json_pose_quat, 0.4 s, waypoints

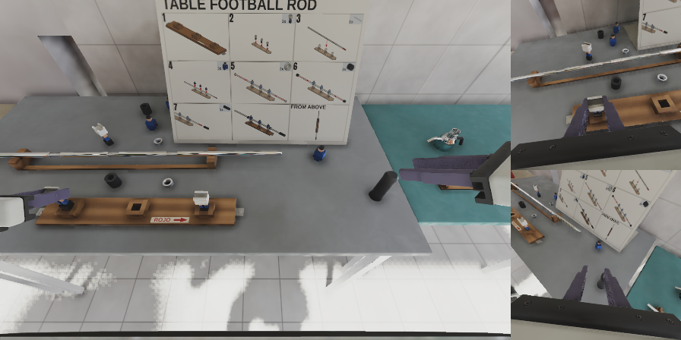R 433 -332 987, 58 41 -70, 57 -82 0, 38. L 435 491 887, 69 2 -72, 0 -100 -3, 31. Base. Head 0 52. Camera 145 0 1352, 62 0 -79, 0 -100 0
{"right": {"position": [0.433, -0.332, 0.987], "rotation": [0.114, -0.880, -0.278, -0.367], "gripper": 0.038}, "left": {"position": [0.435, 0.491, 0.887], "rotation": [0.012, -0.928, 0.005, -0.373], "gripper": 0.031}, "base": [0.000, 0.000, 0.000], "head": [0.000, 0.907]}

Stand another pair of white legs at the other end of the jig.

{"right": {"position": [0.434, -0.332, 0.987]}, "left": {"position": [0.433, 0.493, 0.880], "rotation": [0.000, -0.923, -0.001, -0.384], "gripper": 0.000}, "head": [-0.002, 0.906]}
